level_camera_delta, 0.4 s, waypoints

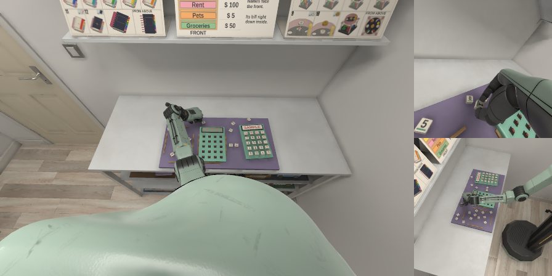R -83 837 655, -1 99 17, 84 -8 53, 7, tips 19 37 149, 21 74 150, 8 52 82, -14 48 73. Base. Camera 1754, 0 85 53, 100 0 0

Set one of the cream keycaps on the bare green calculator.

R503486493500467500493t502512496i501488496m500501494r500501496
